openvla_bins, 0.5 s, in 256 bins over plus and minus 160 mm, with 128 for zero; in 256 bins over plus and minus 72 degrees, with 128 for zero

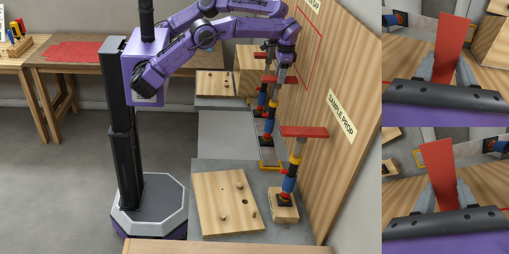R 376 -208 1327, 0 80 60, 4 -60 80, 44. L 382 -355 1519, -1 80 60, 2 -60 80, 44. Base. Camera 1808, 1 -80 -60

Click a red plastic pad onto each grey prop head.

127 131 130 128 128 128 92 127 132 130 128 128 128 92 128 128 128
